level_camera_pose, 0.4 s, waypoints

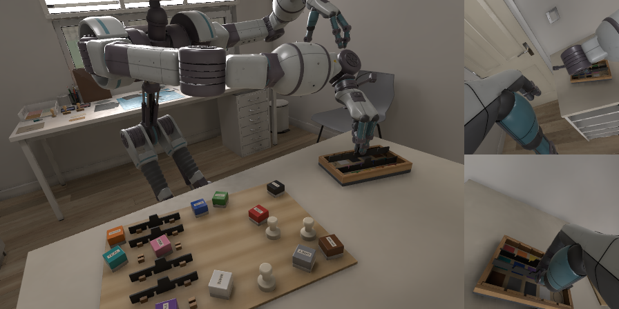R 343 362 701, -1 99 -12, 1 -12 -99, 0, tips 21 48 153, 25 66 155, 9 55 81. L 332 102 1063, 0 100 0, -70 0 71, 119, tips 22 14 152, 30 -130 154, 6 -130 154. Camera 425, -4 44 89, 100 10 0
R586590425499599488501488401000t500500500i500500500m500500500 L583525516500600500430500571119t500500500i500500500m500500500

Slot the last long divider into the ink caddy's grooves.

R585593425501599488500488401000t501508498i501493497
